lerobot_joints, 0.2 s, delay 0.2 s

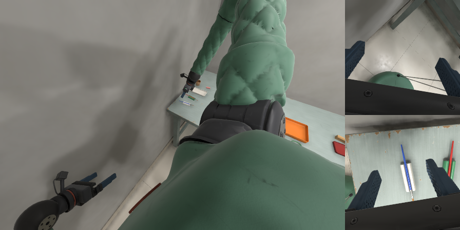R joints -33 125 -33 111 11 3 -84, 499 -715 113, 30 7 -95, 21 -98 0, 70. L joints 2 41 -34 143 -126 69 9, 424 42 169, 16 -73 -67, -79 -50 35, 110. Torso joints 805. Camera 106 -63 758, 39 -49 -78, -78 -62 0
{"right_j1.pos": -32.6, "right_j2.pos": 124.5, "right_j3.pos": -32.9, "right_j4.pos": 111.3, "right_j5.pos": 10.6, "right_j6.pos": 3.0, "right_j7.pos": -83.9, "right_grip.pos": 64, "left_j1.pos": 2.3, "left_j2.pos": 40.5, "left_j3.pos": -33.5, "left_j4.pos": 143.1, "left_j5.pos": -126.2, "left_j6.pos": 68.7, "left_j7.pos": 8.6, "left_grip.pos": 100, "t1.pos": 804.5}

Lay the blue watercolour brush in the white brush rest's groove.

{"done": true}
